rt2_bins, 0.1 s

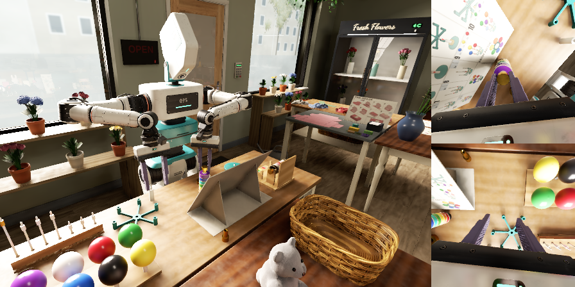R 433 -331 217, 15 -1 -99, -10 -99 0, 68. L 396 -52 180, 0 0 -100, -75 -67 0, 30. Base. Camera 1174 -702 733, -68 63 -38, 67 74 3

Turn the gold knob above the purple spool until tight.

0 128 128 128 128 128 128 120 128 128 128 128 128 83 209 128 128 128
